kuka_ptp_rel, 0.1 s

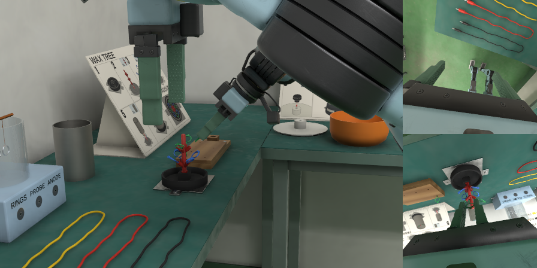R joints 142 63 -104 139 54 -77 -93, 501 -249 121, 69 -1 -72, 7 100 4, 20. L joints 161 48 -95 100 119 -108 55, 459 260 292, 0 0 -100, 0 -100 0, 110. Torso joints 310. Base. Camera 309 859 416, 17 -95 -26, -98 -17 -2

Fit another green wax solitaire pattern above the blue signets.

R: PTP_REL {A1 -0.19, A2 -0.46, A3 -0.02, A4 0.00, A5 -0.44, A6 -0.23, A7 0.57}
R: GRIP(16.9)
L: PTP_REL {A1 -0.02, A2 0.05, A3 -0.01, A4 -0.02, A5 -0.03, A6 0.00, A7 -0.06}
